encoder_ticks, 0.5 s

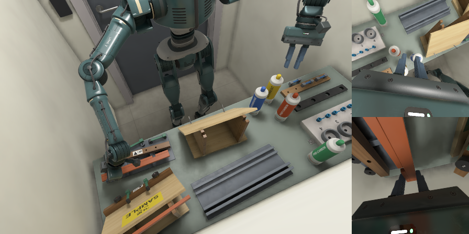R joints 72 52 -97 54 59 -73 -73, 520 -580 61, -2 -54 -84, 100 -4 0, 29. L joints 82 57 -65 109 -95 81 15, 505 210 315, 37 -29 -88, -59 -81 2, 22. Torso joints 484. Base. Camera 839 -321 842, -51 12 -86, 38 92 -10
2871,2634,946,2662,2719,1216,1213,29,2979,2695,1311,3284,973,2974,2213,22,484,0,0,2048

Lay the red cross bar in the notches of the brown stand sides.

2901,2657,947,2698,2720,1184,1208,0,2979,2696,1311,3285,973,2974,2213,22,484,0,0,2048
